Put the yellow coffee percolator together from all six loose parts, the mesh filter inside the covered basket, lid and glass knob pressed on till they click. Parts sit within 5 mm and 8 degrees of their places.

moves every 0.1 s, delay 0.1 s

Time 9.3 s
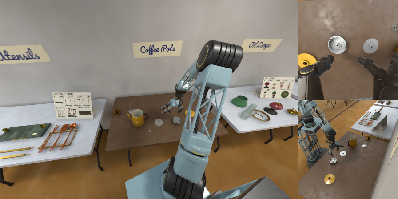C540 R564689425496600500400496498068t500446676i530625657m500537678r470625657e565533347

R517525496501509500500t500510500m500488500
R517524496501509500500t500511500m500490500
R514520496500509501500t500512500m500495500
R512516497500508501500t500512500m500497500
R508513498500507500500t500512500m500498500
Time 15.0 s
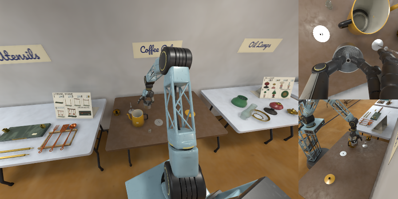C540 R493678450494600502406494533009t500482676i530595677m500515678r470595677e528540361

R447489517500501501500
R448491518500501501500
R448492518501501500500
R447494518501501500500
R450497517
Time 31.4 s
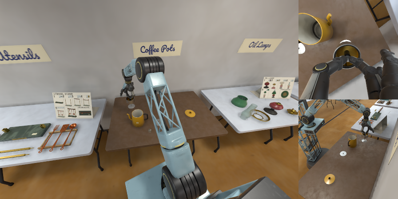C540 R448664459494600504417493556003t500484676i530600674m500510678r470604672e501551364

R519459468499503499500i500497501r500497502
R521466462499504499500i500497501r500495502
R524473458499504500500
R526482456499503500500i500498501r500498501
R527490456499503499500r500497501
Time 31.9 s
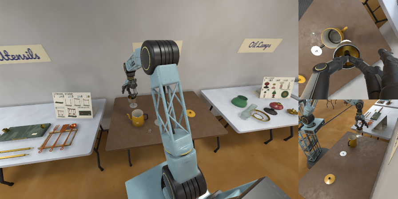C540 R459646440495600505421493561003t500484676i530595676m500510678r470597675e510531345

R523500461499503499500
R519508468499503500500
R513512479499502500500
R507512488499502499500
R503510495
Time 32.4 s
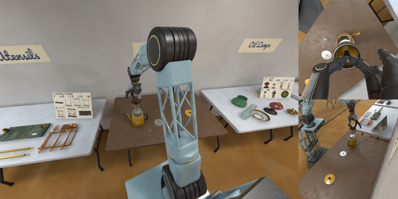C540 R469648424495600505424493565003t500484676i530595676m500510678r470594677e516521331

R501508498
R500505500
R500503500
hold
hold
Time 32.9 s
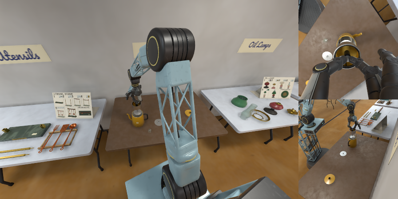C540 R470652423496600504425494565003t500484676i530595676m500510678r470594676e516522332

hold
R499506499500500501500
R499514499501500502500
R499524499
R500531498501500501500
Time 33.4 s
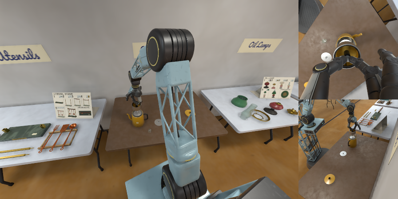C540 R470654423494600505425493565003t500484676i530595676m500510678r470594676e515522333

R500537499501500501500
R500539499501500501500
R500540499501500501500
R500539499
R501535499
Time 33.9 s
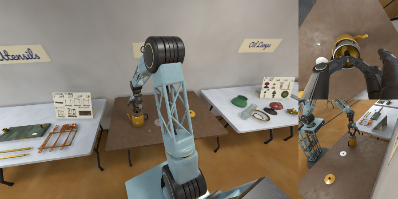C540 R469674422493600506425491565003t500484676i530595676m500510678r470594676e513528342

R500531500
R500525500
R500519499
R500513499
R500508500
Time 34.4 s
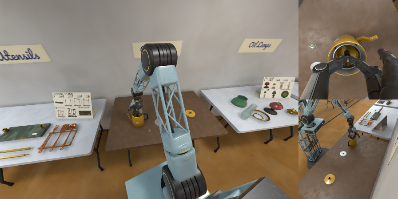C540 R469690422493600506425491565003t500484676i530595676m500510678r470594676e509534350

R500504500
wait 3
R500500500t500507497m500488495
R500499500t500502499m500496498
R500499500t500499500m500501500
R500497500
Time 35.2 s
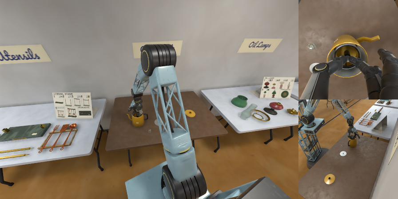C540 R469692422493600506425490565003t500484676i530595676m500511678r470594676e509535351

R500490500t500499500
R503482500t500499500m500500499
R514476500500501500500t500497500m500503500
R527475500499502499500t500493500i500510495m500508500r500510495
R540481501499503499500t500492500i500517491m500509500r500519489
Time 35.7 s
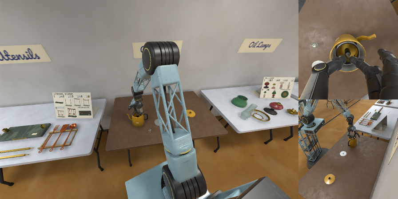C540 R472685422493600506425490566007t500482676i530595676m500513678r470594676e512532347

R549488501498503499500t500495500i500519488r500520488
R554497501498503499500t500498500i500516489r500519487
R554503501498504498500i500514490r500513491
R552510500498504498500r500508494
R550516500498504498500i500505496r500504497
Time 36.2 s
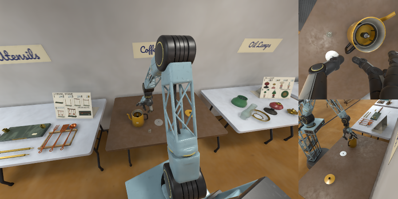C540 R497680423495600504429493570023t500476676i530619662m500521678r470620660e523527344

R548524500498504498500i500502498
R542531501499504498500r500502498
R534539500499504498500
R528544500499504498500
R518542500499504498500r500503497
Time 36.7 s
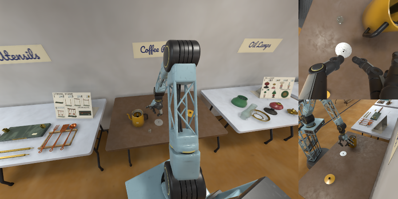C540 R520694423498600502434498575023t500476676i530624657m500522678r470623659e531533353

R510536500499503499500
R504526500499502499500
R502518500500502499500
R500511500
R499507499
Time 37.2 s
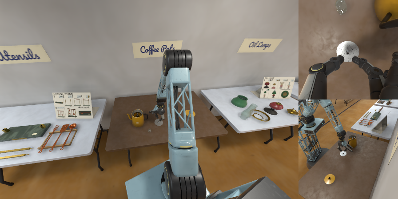C540 R526712423500600499439501579023t500476676i530624657m500522678r470622659e531543364

R500505500
R500503500
R500501500
hold
hold
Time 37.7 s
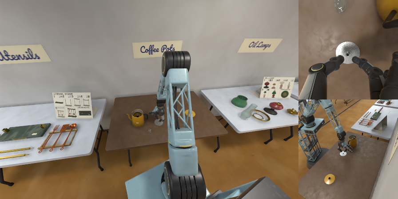C540 R526714423500600500439500579023t500476676i530624657m500522678r470622659e530545366

R500506500
R501513500
R501517500499501500500
R501516500
R500513500
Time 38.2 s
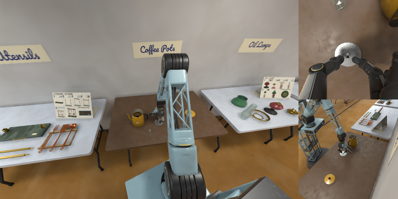C540 R526720423500600499439501580023t500476676i530624657m500522678r470622659e530548369

R500509500
R500505499
hold
hold
Rt500501500m500499500r500502498
Rt500505500m500496500
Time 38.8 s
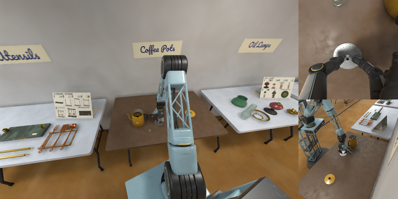C540 R526722423500600499439501580022t500476676i530624657m500521678r470622659e530551371

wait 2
Rt500505500m500496500
Rt500505500
Rt500499500m500496500
Rt500501499m500498499
R500503500t500504498i500496503m500494498r500501499
Rt500507498i500493506m500492497r500496503
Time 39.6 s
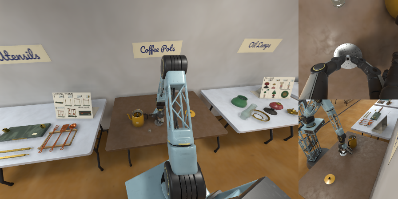C540 R526722423500600499439501580014t500479676i530624657m500517678r470621660e530551371

Ri500492506r500493506
R500502500i500492506r500493506
R500501500i500492506r500495504
Ri500492505r500495503
R500500500i500492505r500497502
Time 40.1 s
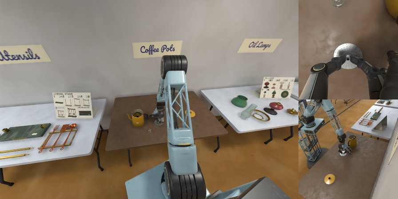C540 R527722423501600499439501580012t500481675i530614665m500516677r470612668e530551371

Ri500492505r500497502
R500499500i500492505r500495503
R500497500i500492505r500497502
R500495500i500491504r500498501
R500492500r500498501
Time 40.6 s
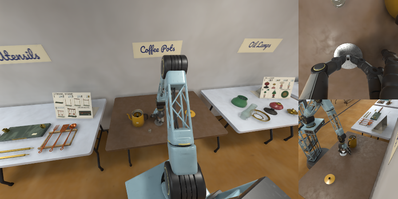C540 R527722423500600499439501580012t500481676i530601673m500516677r470605672e530550371

R499487500
R499477500500499499500
R497468500500498499500i500500501r500498501e495479480
R493459499500497500500e495475475
R489454500500497500500
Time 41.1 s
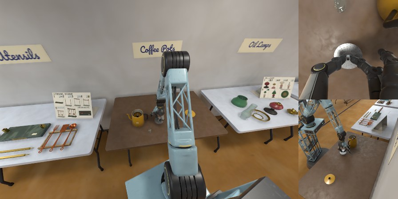C540 R526712423501600499438501579012t500481676i530595676m500516677r470603673e530544365

R483452501500497500500i500499500r500498501
R476453501499497500500
R469457500499497500500
R464462500500496500500r500498501
R459469500500496500500
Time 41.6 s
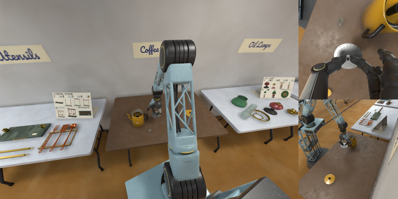C540 R517690423501600499434501575012t500481676i530594676m500516677r470601674e526531349

R455475500499496500500
R451482500499497500500
R449487500500497500500
R448494500500496500500
R449501500500496500500
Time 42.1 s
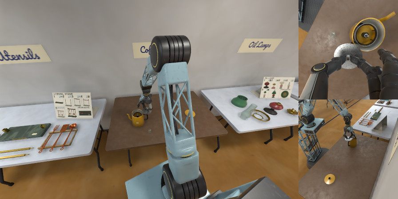C540 R494676423501600499429501571012t500481676i530594676m500516677r470599675e517528343

R456508500500497501500
R467512499500497501500
R480513500
R489513500500499500500
R496510500
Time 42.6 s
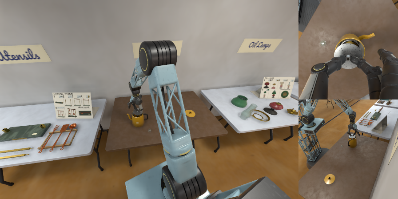C540 R470679422501600499425501566012t500481676i530594676m500516677r470599675e507532346

R500507500
R501504500
R500503500
hold
hold
